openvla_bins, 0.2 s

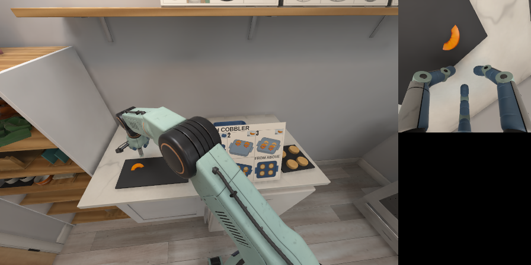R -313 90 712, -19 57 80, -41 -78 46, 41, tips 0 -29 146, 25 14 147, -25 14 147. Base. Camera 656, 0 -72 -69

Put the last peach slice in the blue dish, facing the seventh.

114 155 120 111 142 124 74 128 128 128 128 128 128 128 128 128 128 128 128
